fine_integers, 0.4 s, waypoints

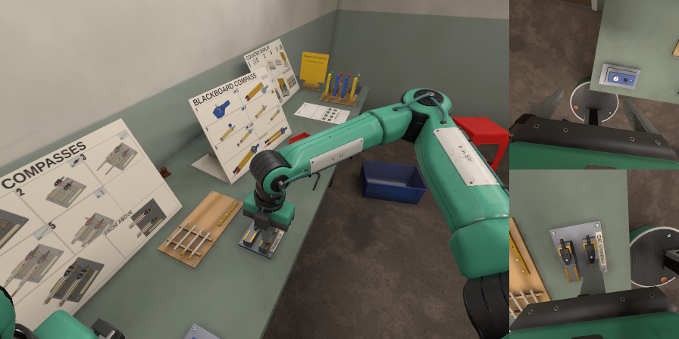R 487 -334 43, 0 0 -100, -100 -1 0, 0. L 492 92 238, 0 0 -100, 0 -100 0, 110. Base. Camera 325 53 579, 36 -70 -61, -89 -46 0
48663,-33352,4293,-22280,22126,-14,0,49218,9184,23770,-31408,-2,48,11000,0,0,0

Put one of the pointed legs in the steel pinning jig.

48717,-33710,4250,-22271,22119,-20,0,49201,9174,23782,-31418,-4,31,11000,-5,-1,2
